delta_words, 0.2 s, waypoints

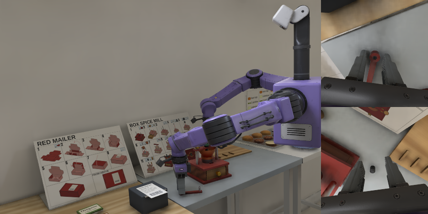R 240 456 1573, 0 100 0, 31 0 95, 44. L 54 545 1215, 0 100 0, -7 0 100, 34. Base. Camera 568, -1 15 99, 100 7 0

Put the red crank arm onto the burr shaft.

R right 0 tipaway 0 L right 1 down 9 away 1 tipaway 0 B500500500
